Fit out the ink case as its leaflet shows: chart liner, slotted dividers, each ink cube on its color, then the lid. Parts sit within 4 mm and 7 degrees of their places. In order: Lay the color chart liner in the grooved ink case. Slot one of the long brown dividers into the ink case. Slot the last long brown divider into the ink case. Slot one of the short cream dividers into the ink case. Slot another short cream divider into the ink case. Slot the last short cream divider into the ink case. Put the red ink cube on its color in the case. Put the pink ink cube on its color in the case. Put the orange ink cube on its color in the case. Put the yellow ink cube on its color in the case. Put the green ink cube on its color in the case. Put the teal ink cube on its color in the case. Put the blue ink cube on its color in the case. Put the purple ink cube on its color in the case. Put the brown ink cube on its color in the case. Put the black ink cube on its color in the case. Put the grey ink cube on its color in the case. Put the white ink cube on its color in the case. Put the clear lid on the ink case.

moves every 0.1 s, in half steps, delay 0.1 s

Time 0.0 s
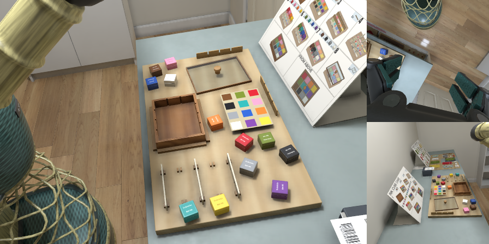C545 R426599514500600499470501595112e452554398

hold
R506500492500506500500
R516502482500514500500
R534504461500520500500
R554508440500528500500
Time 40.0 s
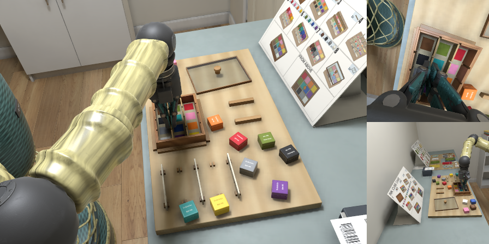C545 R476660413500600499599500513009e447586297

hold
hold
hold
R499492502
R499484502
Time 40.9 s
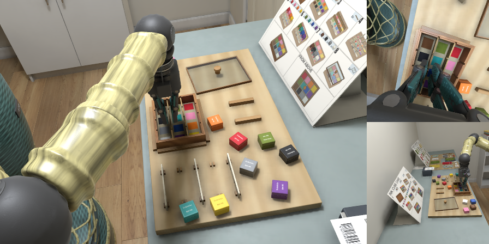C545 R476654411500600500599500513015e446584297

R495462409e444530421
R496476396e441550413
R497490392e437556416
R497496390
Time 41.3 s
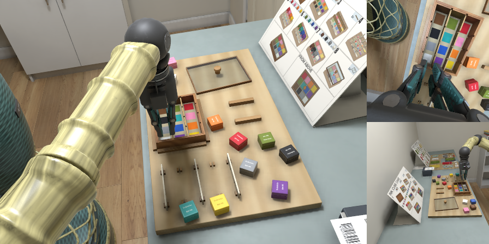C545 R475647391500600500599500513016e434590281

R497504390
R497510392
R498518404
R496526421
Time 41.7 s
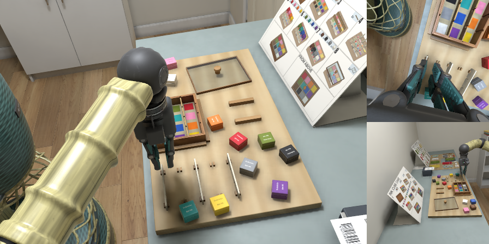C545 R474648368500600501599500513016e419604264

R498526447
R499522469
R499514488
hold
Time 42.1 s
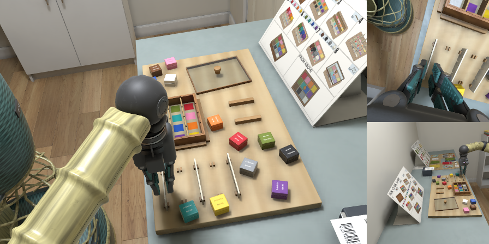C545 R474653357500600500599500513016e410614257

R500500502
hold
hold
hold
R499514502
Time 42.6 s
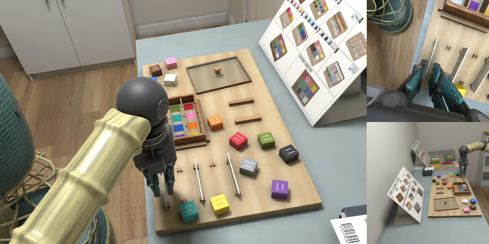C545 R474654357499600500599501513016e410614257

R499528502
R498532500
R498526500
R500518502
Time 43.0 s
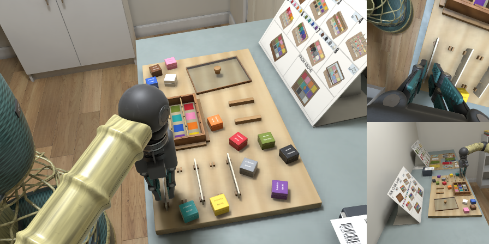C545 R474658357499600500599501513016e410615257

R500512502
hold
hold
R500498500500500500484
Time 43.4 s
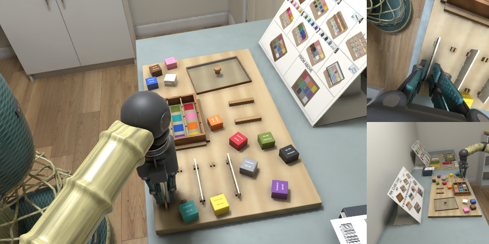C545 R474662357499600500599501513016e410616257

hold
hold
hold
hold
hold
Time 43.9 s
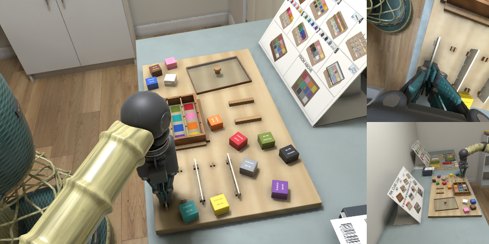C545 R474661357499600500599501513002e410616257

R498488500
R498474500
R499460502
R500452508500502500500
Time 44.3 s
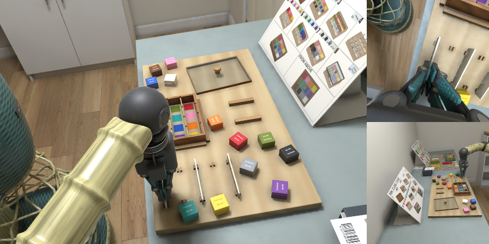C545 R474658357500600500599500513002e410616257

R500450533498514500500
R500452562498528500500
R501464582500542500500
R499476591502552500500e555442551
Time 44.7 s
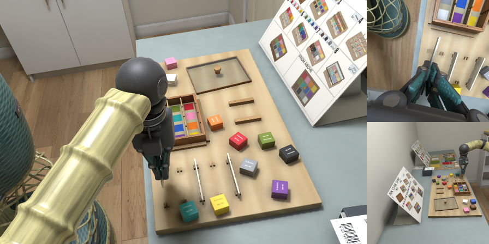C545 R474648366499600499600501499002e415607261

R499486591502556500500
R501494590502558500500
R501496592502558500500
R500498595502556500500
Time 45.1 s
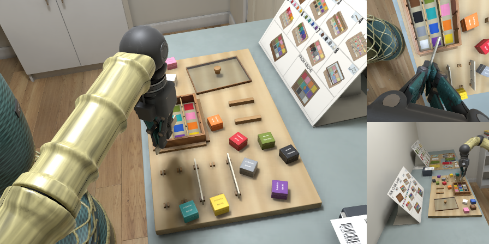C545 R474645386500600499590500457002e427594273

R500502595502556500500
R502506594502558500500
R501510590502556500500e545458576
R500516586502556500500e543464576
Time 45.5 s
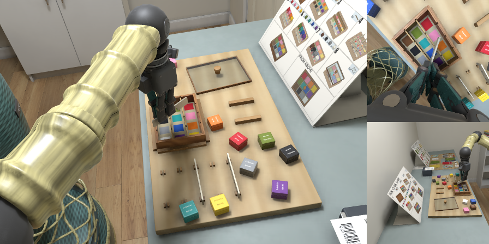C545 R475646406500600499565499424002e438581290

R501520574502558500500e534470568
R501522557502556500500
R500522537502546500500
R500518518500536500500
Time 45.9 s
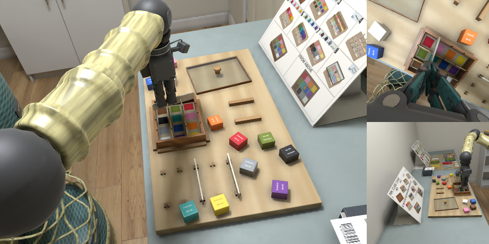C545 R475650420500600499529499404002e446573305

R499510506500520500500
R499504502
hold
hold
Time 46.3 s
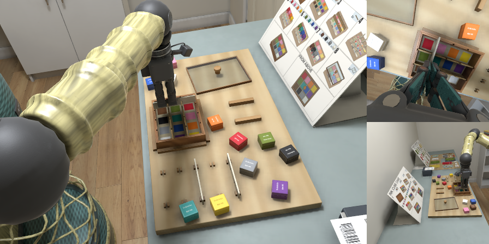C545 R475652422500600499516499401002e447572307

hold
R500504500500504500500
R500508500501508498500
R500508500
R498504500
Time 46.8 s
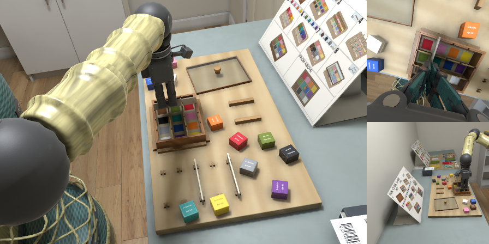C545 R475653422501600500513500401002e447572307

R499502502
hold
R499502502
R499500502
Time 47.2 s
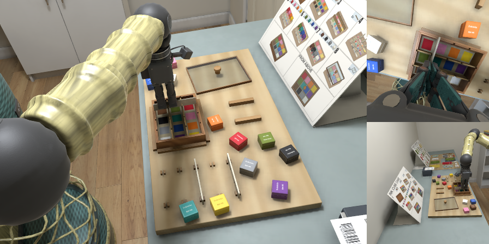C545 R475654422501600500513500401002e447572307

hold
R500500500
hold
hold
R500504500
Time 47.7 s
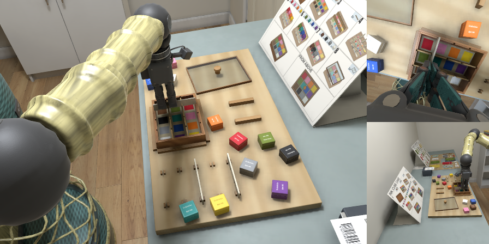C545 R475654422501600500513500401002e447572307

R500506500
hold
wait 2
R500502502
R500506502
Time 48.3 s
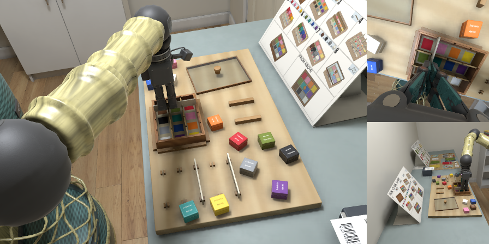C545 R475655422501600500513500401002e447572307

R500508500
R498508500
R498510500
R500510500
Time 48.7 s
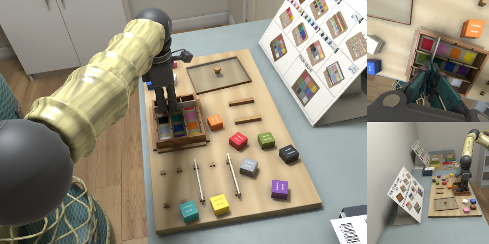C545 R475656422501600500513500401002e448573308

R500508500
R500508500
R500510502
R500510502
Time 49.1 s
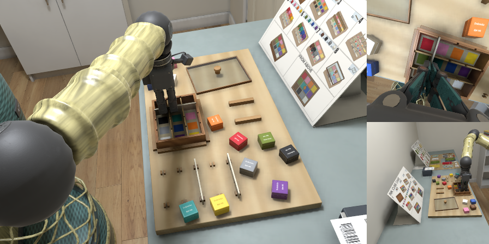C545 R475658422501600500513500401002e448573308

R498506500
R498502500
hold
hold
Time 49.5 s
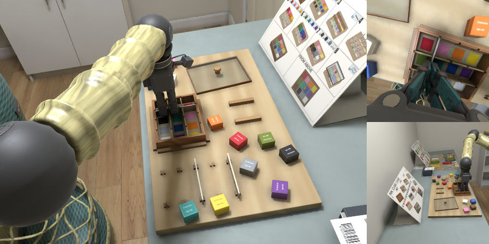C545 R475660422501600500513500401002e449574308

R500500500500500500510
R500500500500500500506
hold
hold
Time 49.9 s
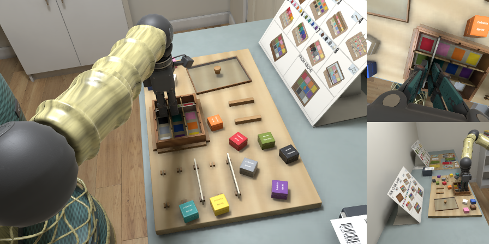C545 R475660422500600500513500401012e449574308

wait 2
R500494502
R499486502
R498476500
R501468496500498500504
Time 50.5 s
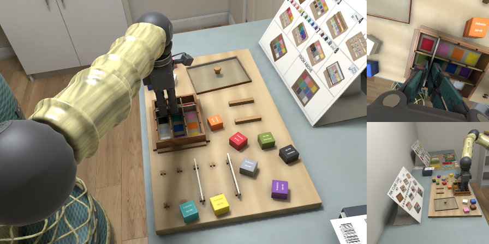C545 R475658422500600500513500401012e448573308

R508460473500486500500e484508469
R517458449500470500500
R522466427500456500500
R526476418500448500500
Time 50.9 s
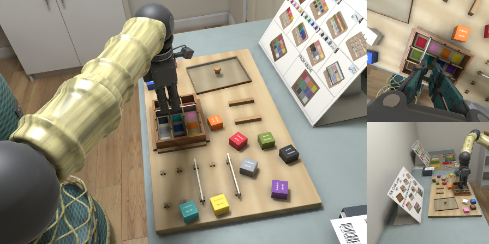C545 R477650414501600501528500404016e445575301

R527486414498444500500
R526492412498442500500
R528494411498442500500
R528498411498442500500
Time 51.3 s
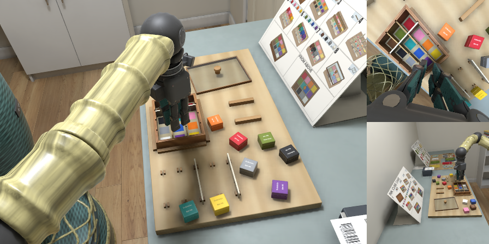C545 R483647395500600501565501424016e437584286

R528502411498442499500
R526506412498442499500e465554449
R525510414498444500500
R528516417498442500500
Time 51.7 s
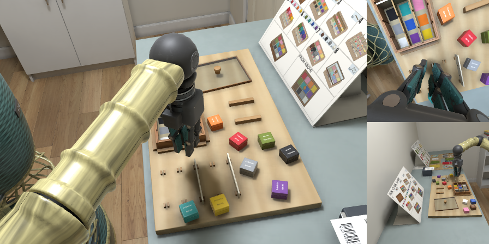C545 R489647376500600501591501459016e428594274

R523520431498442499500
R516522445498444499500
R510520465498452500500
R506516482498464500500
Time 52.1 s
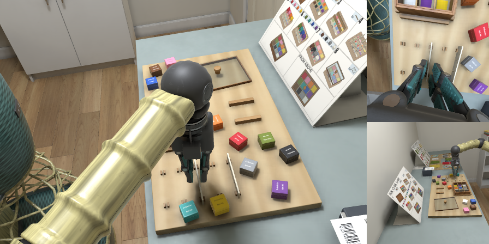C545 R493652361499600500600501500016e422603266

R503510495498480499500
R500504500
R498500500500500500500
hold
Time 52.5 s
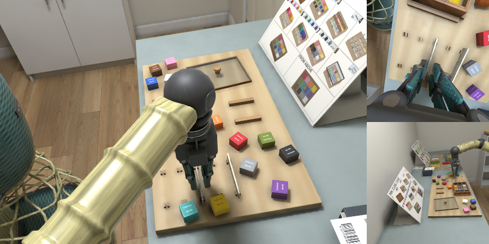C545 R494654360500600499599501513016e421605265

hold
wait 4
R499498504
hold
hold
